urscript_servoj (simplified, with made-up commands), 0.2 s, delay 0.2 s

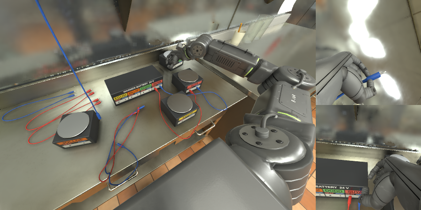R joints 57 79 -52 104 77 -48 56, 560 -356 211, 21 50 -84, 94 -34 3, 10, tips 15 24 90, 15 56 91, 6 37 63, -8 34 55, -18 33 50. L joints 134 10 -55 56 50 -37 130, 468 -21 932, 23 -88 42, -88 -38 -30, 1, tips 14 -28 91, 15 -47 92, 6 -37 55, -8 -36 49, -18 -35 44. Torso joints 790. Base. Head -30 51. Camera 119 -40 554, 54 -32 -78, -51 -86 0
right: servoj([0.9869, 1.3728, -0.8995, 1.8166, 1.3470, -0.8404, 0.9830])
right: rq_move(223)
right: set_thumb([0.015, 0.024, 0.090])
right: set_index([0.015, 0.056, 0.091])
right: set_middle([0.006, 0.037, 0.063])
right: set_ring([-0.008, 0.034, 0.055])
right: set_little([-0.018, 0.033, 0.050])
left: servoj([2.3415, 0.1811, -0.9533, 0.9741, 0.8669, -0.6539, 2.2711])
left: rq_move(251)
left: set_thumb([0.014, -0.028, 0.091])
left: set_index([0.015, -0.047, 0.092])
left: set_middle([0.006, -0.037, 0.055])
left: set_ring([-0.008, -0.036, 0.049])
left: set_little([-0.018, -0.035, 0.044])
set_torso([0.790])
set_base([0.000, 0.000, 0.0000])
set_head([-0.5303, 0.8941])

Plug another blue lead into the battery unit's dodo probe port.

right: rq_move(222)
right: set_little([-0.018, 0.033, 0.051])
left: rq_move(255)
left: set_thumb([0.015, -0.033, 0.089])
left: set_index([0.016, -0.042, 0.090])
left: set_middle([0.006, -0.037, 0.054])
left: set_little([-0.018, -0.035, 0.043])
set_base([0.000, 0.000, 0.0002])
